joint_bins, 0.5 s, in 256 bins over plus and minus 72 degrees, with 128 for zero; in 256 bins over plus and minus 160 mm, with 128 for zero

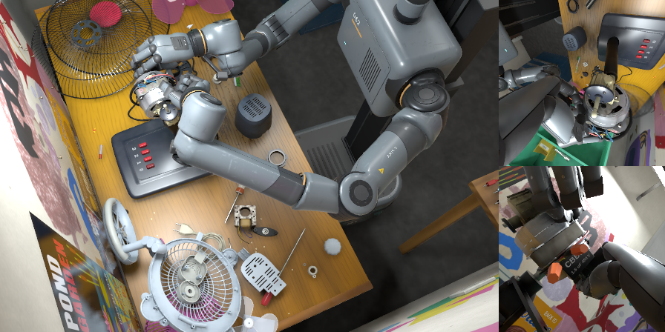R joints 33 12 -24 110 -27 -55 30, 677 -88 394, 84 -8 -54, 54 18 82, 0, tips 15 43 123, 24 48 124, 6 48 121, -14 43 56. L joints 81 51 -52 71 -54 77 5, 623 -5 440, 50 -82 -26, 68 19 71, 0, tips 17 -37 107, 24 -49 106, 6 -44 67, -13 -40 59. Torso joints 595. Base. Camera 675 587 1384, -16 -35 -93, -94 33 4

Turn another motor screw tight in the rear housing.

128 128 128 128 128 128 128 0 128 128 128 128 128 128 128 128 128 128 128 128 129 127 128 126 129 130 130 0 126 138 133 129 118 133 128 128 131 128 128 131 128 128 128 128
